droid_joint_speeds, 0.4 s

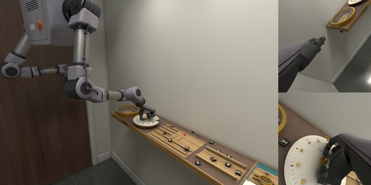R joints -23 9 99 -12 -43 32, 335 -355 23, -1 -1 -100, 94 -35 -1, 16, tips 15 25 108, 23 67 109, 5 44 73, -11 40 66, -27 38 59. L joints -40 10 131 27 -58 -33, 241 239 108, 0 0 -100, -82 57 -1, 29, tips 56 -104 75, 30 -143 96, 5 -153 102, -20 -145 97, -44 -123 85. Torso joints 660. Base. Camera -418 -856 466, 77 58 -28, 60 -80 0

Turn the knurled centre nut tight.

[0.07, 0.59, 0.07, 2.02, -0.12, -2.41, 0.84, 0.000, 0.000, 0.000, 0.000, 0.000, 0.000, 0.000, 0.000, 0.003, 0.000, 0.000, 0.000, 0.000, 0.000, 0.000, 0.00, 0.01, 0.00, 0.00, 0.00, 0.01, 0.70, 0.000, 0.000, 0.000, 0.000, 0.000, 0.000, 0.000, 0.000, 0.000, 0.000, 0.000, 0.000, 0.000, 0.000, 0.000, 0.000, 0.000, 0.000, 0.000]
